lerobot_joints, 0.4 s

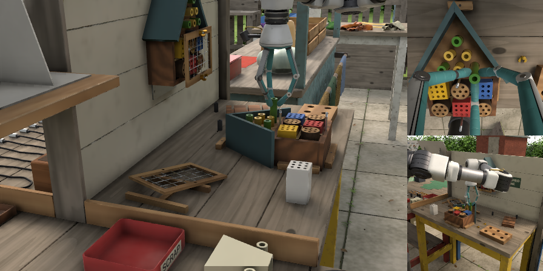R joints 54 70 -51 107 -100 97 -1, 440 -343 979, 0 0 -100, -84 -55 0, 14, tips 0 -14 199, 11 7 199, -11 6 199. Torso joints 421. Base. Camera 738 821 1310, -9 -94 -34, -99 10 -2
{"j1.pos": 53.6, "j2.pos": 70.2, "j3.pos": -50.6, "j4.pos": 107.5, "j5.pos": -100.4, "j6.pos": 97.4, "j7.pos": -0.9, "grip.pos": 8, "thumb_x.pos": 0.0, "thumb_y.pos": -13.9, "thumb_z.pos": 198.7, "index_x.pos": 10.7, "index_y.pos": 6.6, "index_z.pos": 198.8, "middle_x.pos": -11.5, "middle_y.pos": 6.1, "middle_z.pos": 199.2, "t1.pos": 421.0, "forward.pos": 0.0, "left.pos": 0.0, "turn_left.pos": 0.0}

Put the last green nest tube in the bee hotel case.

{"j1.pos": 52.5, "j2.pos": 70.1, "j3.pos": -51.1, "j4.pos": 107.2, "j5.pos": -101.2, "j6.pos": 95.9, "j7.pos": -1.2, "grip.pos": 0, "thumb_x.pos": 0.0, "thumb_y.pos": -1.3, "thumb_z.pos": 194.6, "index_x.pos": -4.0, "index_y.pos": -1.9, "index_z.pos": 192.9, "middle_x.pos": 4.9, "middle_y.pos": -4.4, "middle_z.pos": 192.2, "t1.pos": 421.0, "forward.pos": 0.0, "left.pos": 0.1, "turn_left.pos": 0.0}
